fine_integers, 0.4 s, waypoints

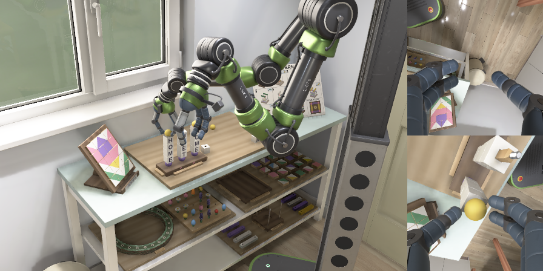R 628 -46 210, -13 1 -99, -99 7 13, 34, tips 0 -26 145, 12 25 146, -12 25 147. L 386 450 498, 6 4 -100, 39 92 6, 43, tips 0 30 146, 12 -30 146, -12 -29 146. Base. Camera 104 1421 1075, 21 -84 -49, -96 -26 3
62837,-4575,21043,20818,-22284,-1442,3448,0,-2636,14526,1151,2513,14640,-1151,2530,14657,38613,44965,49766,6155,30326,803,4261,0,3040,14566,1152,-2953,14637,-1152,-2909,14648,0,0,0

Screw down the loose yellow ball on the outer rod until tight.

62949,-4614,20958,23313,-19584,-1183,3457,0,-2650,14525,1152,2494,14632,-1151,2546,14655,38624,44942,49772,6154,30323,827,4281,0,3033,14571,1152,-2910,14630,-1151,-2842,14642,4,2,3
